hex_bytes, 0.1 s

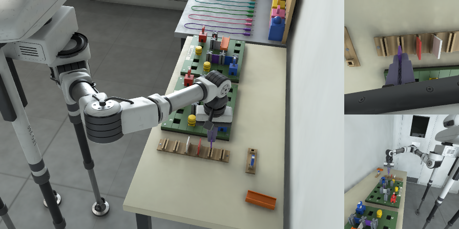R 131 906 852, 0 100 -1, -100 0 8, 3. Base. Camera 1807, 0 69 73, 100 0 0

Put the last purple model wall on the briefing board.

78D80374E7F980067DFFF800800800
